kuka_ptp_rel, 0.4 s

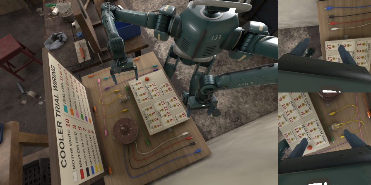R joints 131 75 -117 119 102 -78 8, 419 -301 982, 27 18 -95, 56 -83 0, 110. L joints 129 21 -124 108 105 -74 102, 448 117 951, 23 22 -95, 46 -88 -9, 89. Torso joints 308. Base. Camera 698 -48 1598, -35 -23 -91, -40 91 -8

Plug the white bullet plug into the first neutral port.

R: PTP_REL {A1 -0.06, A2 -0.11, A3 -0.02, A4 -0.13, A5 0.03, A6 0.05, A7 -0.04}
L: PTP_REL {A1 -8.67, A2 -7.01, A3 0.01, A4 -14.54, A5 2.62, A6 -7.42, A7 -35.49}
L: GRIP(32.5)
